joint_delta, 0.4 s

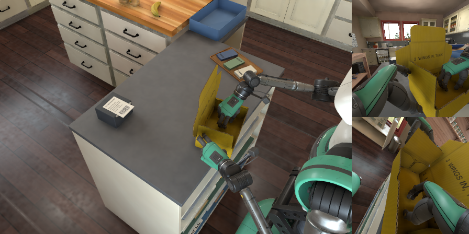R joints 37 37 -38 105 69 -73 -38, 462 -85 878, 6 0 -100, 23 97 1, 33, tips 16 24 124, 23 69 125, 6 74 126, -10 40 66, -22 39 59. L joints -14 29 -8 137 25 -38 39, 428 101 949, 37 -62 -69, -91 -9 -41, 91, tips 15 6 124, 24 -101 125, 6 -99 125, -10 -40 66, -21 -39 59. Torso joints 277. Base. Camera 157 704 1871, 39 -52 -76, -80 -59 0

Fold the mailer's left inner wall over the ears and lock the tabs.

R489502496488498509484529t499477501i502513501m500500500r500500500l501500500 L542546480489538492473499t500500500i501501500m500500500r500500500l500500500 B500500500
